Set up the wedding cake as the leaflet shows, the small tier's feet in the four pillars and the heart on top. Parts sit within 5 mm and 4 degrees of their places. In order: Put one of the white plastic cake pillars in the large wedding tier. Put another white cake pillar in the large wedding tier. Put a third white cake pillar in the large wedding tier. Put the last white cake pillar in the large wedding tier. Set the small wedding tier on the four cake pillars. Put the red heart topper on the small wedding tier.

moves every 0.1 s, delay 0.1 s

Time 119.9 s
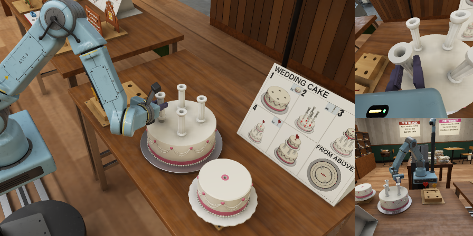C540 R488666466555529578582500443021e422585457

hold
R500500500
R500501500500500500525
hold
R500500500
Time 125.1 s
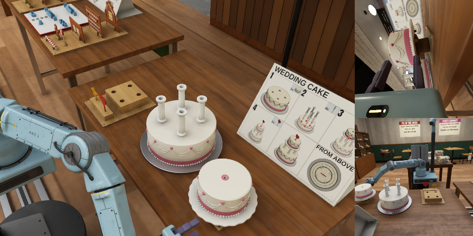C540 R512696364582500557500600500050e439646392

R492503528500502500500
R495502533e510484526
R500502530500501500500e509489524
R508502524
R514499516
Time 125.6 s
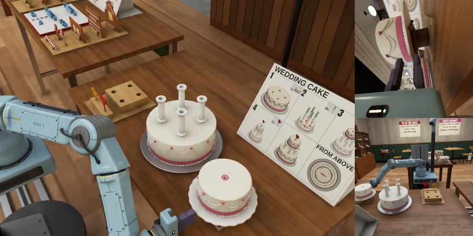C540 R510697378584500555500600500022e442639402

R511498508
R504497503
R500498500
hold
hold
hold
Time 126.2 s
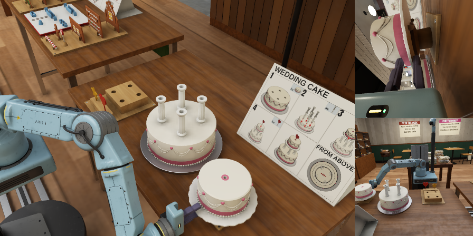C540 R514696381584500555500600500022e444639405

R501500502500501500478
R501501503
R500500502500500500500
R500500500
hold
R500502500
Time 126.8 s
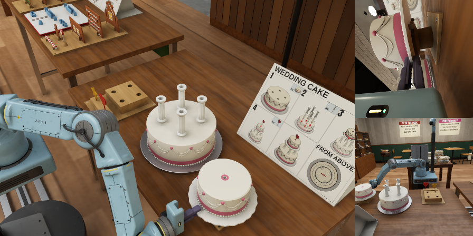C540 R514696382584499555501600500005e444638406

hold
hold
R500487500
R499471501500500500500
R499458503
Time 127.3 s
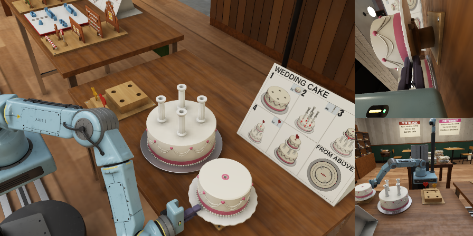C540 R514693382584501554499600499004e444637406

R498458505501499498500e496471509
R497458508
R495459513501498498500
R493461517
R492464520502498498500
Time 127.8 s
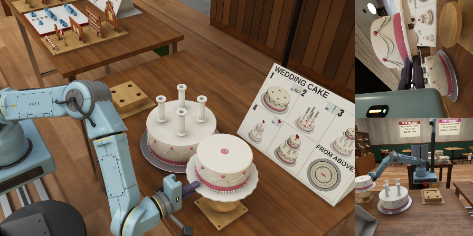C540 R512671386583501556499600499004e441619412

R491466523
R490469525501498499500
R489471529501498499500e489472521
R489474530501498498500e489475522
R488477532501498498500
